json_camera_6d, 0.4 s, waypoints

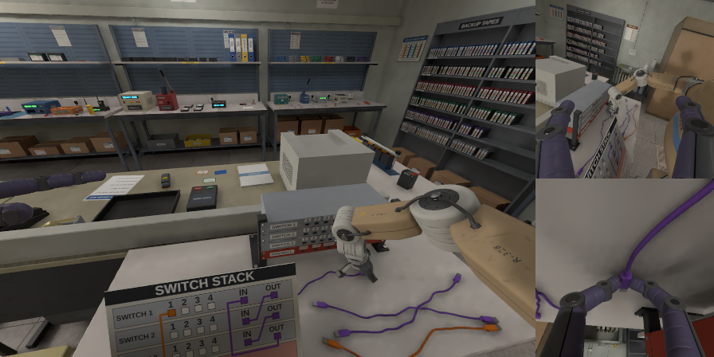R 342 329 671, 46 64 62, -39 -48 78, 7, tips 0 -12 145, 0 12 145. L -230 12 213, 93 -13 35, 37 21 -90, 126, tips 0 75 146, 0 -74 147. Base. Head -10 32. Camera 1448, 0 -85 -53
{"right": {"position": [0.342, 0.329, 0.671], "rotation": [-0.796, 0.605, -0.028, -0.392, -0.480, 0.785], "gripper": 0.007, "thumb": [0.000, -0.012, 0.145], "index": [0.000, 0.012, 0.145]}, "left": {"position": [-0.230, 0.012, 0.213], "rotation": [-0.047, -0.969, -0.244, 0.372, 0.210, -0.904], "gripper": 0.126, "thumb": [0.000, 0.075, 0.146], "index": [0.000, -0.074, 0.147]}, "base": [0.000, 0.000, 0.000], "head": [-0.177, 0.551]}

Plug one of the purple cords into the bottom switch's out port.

{"right": {"position": [0.343, 0.322, 0.668], "rotation": [-0.789, 0.613, -0.035, -0.409, -0.483, 0.775], "gripper": 0.000, "thumb": [0.000, 0.018, 0.127], "index": [0.000, -0.029, 0.116]}, "left": {"position": [-0.230, 0.012, 0.213], "rotation": [-0.046, -0.968, -0.245, 0.373, 0.211, -0.904], "gripper": 0.126, "thumb": [0.000, 0.075, 0.146], "index": [0.000, -0.074, 0.147]}, "base": [0.000, 0.000, 0.000], "head": [-0.177, 0.551]}
